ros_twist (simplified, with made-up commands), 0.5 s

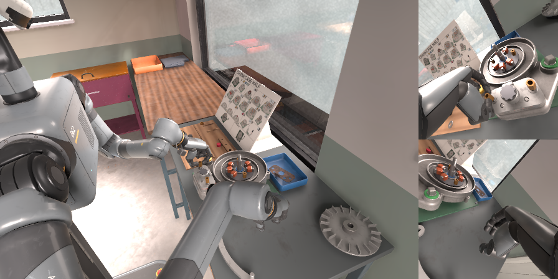R 532 -253 133, -2 -2 -100, 91 42 -2, 30, tips 17 24 124, 26 70 125, 6 70 125, -13 40 67. L 445 80 114, -1 -1 -100, -96 -27 1, 2, tips 17 -32 108, 25 -56 109, 6 -44 67, -13 -41 60. Base. Camera 286 -575 702, 24 78 -58, 93 -35 -8

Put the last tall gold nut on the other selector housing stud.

right_twist: {linear: {x: 0.000, y: 0.000, z: 0.000}, angular: {x: 0.00, y: 0.00, z: 0.00}}
right_gripper: {position: 0.030}
right_thumb: {thumb_x: 0.000, thumb_y: 0.000, thumb_z: 0.000}
right_index: {index_x: 0.000, index_y: 0.000, index_z: 0.000}
right_middle: {middle_x: 0.000, middle_y: 0.000, middle_z: 0.000}
right_ring: {ring_x: 0.000, ring_y: 0.000, ring_z: 0.000}
left_twist: {linear: {x: 0.000, y: 0.002, z: -0.004}, angular: {x: 0.00, y: 0.00, z: 0.00}}
left_gripper: {position: 0.004}
left_thumb: {thumb_x: -0.003, thumb_y: 0.012, thumb_z: 0.003}
left_index: {index_x: 0.000, index_y: -0.008, index_z: 0.001}
left_middle: {middle_x: 0.000, middle_y: 0.000, middle_z: 0.000}
left_ring: {ring_x: 0.000, ring_y: 0.000, ring_z: 0.000}
cmd_vel: {linear: {x: 0.000, y: 0.000}, angular: {z: 0.000}}
